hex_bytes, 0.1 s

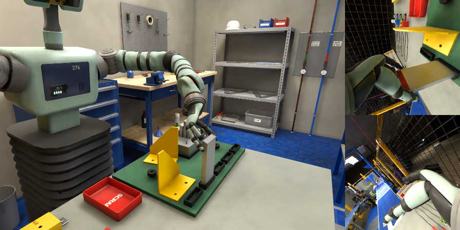R -286 -122 461, 100 7 2, 2 2 -100, 81, tips 13 -10 103, 18 89 104, 3 90 105. L 100 254 544, 59 71 -39, 56 0 83, 47, tips 13 2 105, 13 -80 105, 6 -36 62. Base. Camera 401, 0 30 95, 100 0 0

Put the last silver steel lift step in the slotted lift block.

8008008008008008000008008008008008008008008008008008008008008008006EB7FE7E38007FF816801800800800800800800
